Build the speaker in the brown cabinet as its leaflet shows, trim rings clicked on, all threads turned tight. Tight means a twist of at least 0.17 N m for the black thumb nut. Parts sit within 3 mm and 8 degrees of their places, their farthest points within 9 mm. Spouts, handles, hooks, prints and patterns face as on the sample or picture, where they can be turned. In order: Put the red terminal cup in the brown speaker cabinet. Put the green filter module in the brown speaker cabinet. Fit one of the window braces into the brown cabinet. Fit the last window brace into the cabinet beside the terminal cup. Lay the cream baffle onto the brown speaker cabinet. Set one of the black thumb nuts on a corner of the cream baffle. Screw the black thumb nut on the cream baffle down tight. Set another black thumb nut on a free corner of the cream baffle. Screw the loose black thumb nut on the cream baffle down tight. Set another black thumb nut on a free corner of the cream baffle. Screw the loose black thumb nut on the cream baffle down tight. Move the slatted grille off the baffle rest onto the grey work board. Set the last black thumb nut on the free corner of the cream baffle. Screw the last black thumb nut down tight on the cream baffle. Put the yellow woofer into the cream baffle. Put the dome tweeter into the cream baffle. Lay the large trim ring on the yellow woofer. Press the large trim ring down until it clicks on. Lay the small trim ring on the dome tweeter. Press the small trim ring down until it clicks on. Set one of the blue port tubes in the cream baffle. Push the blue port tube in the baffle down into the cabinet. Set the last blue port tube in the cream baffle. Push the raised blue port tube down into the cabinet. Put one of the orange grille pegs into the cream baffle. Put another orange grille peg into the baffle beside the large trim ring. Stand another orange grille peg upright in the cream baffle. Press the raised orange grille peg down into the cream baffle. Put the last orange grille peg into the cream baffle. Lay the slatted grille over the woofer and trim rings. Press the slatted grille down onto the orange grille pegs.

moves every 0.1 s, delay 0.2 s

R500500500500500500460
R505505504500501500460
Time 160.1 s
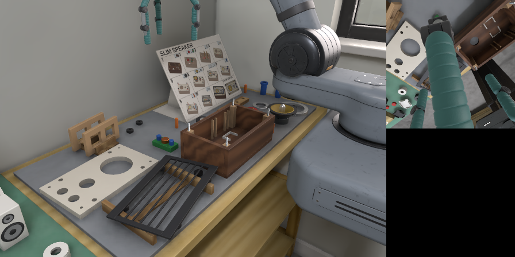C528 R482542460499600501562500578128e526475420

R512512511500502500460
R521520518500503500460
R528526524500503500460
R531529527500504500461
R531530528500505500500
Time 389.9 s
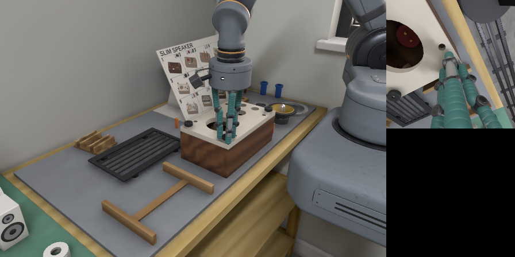C528 R521597426500600500585500447023e556477417

R500500500501558500500
R499500500501558499500
R500500501501555499510
R500500501501537499508e506506496
hold
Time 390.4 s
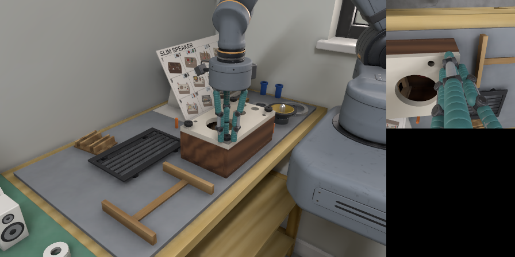C528 R520597426500600500494500400023e558479416

R501500500500483500500e503503498
R499500499500456500500
R499500499500444500500
R500500500500442500500
R501500501499442500500
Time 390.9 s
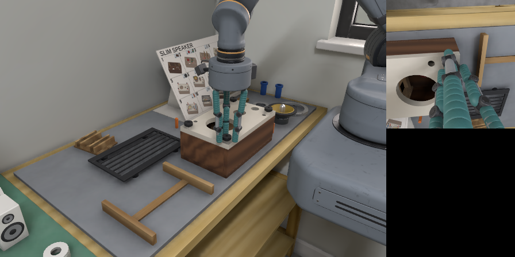C528 R520597426500600501513501401031e559480415

R501500500499442499500
R500500500500442499500e497500500
R499500500500441500500
R500500500499442500500
R500500500499442500500
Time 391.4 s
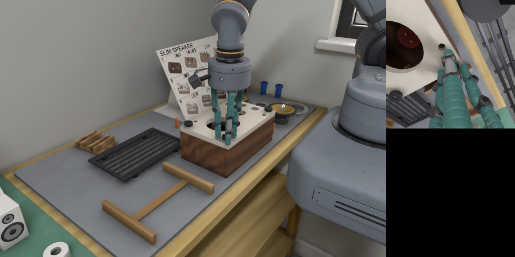C528 R520597426500600501594500465031e557479416

R500501501499442500500
R500500500500442500500
R501500500500442500500
R500500500500442500500e499500500
R500500500499442499500
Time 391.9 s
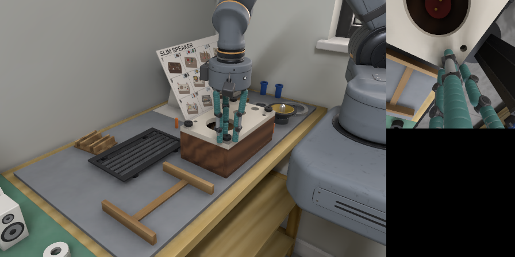C528 R520597426500600501575500566031e556477417

R500500500499442499500
R500500500500442500500
R500500500500442500500
R500500500500442500500
R500500500499442499500
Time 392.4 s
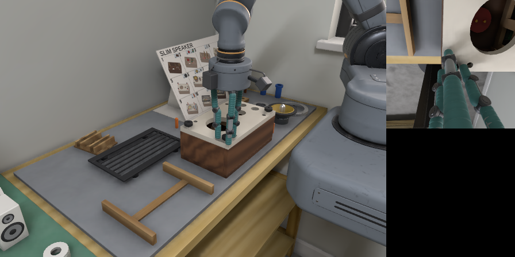C528 R520597426500600501477499597031e555477417

R500500500499442499500
R500500500500442500500e501500500
R500500500500442500500
R501500500500443500500
R500500500500443500500
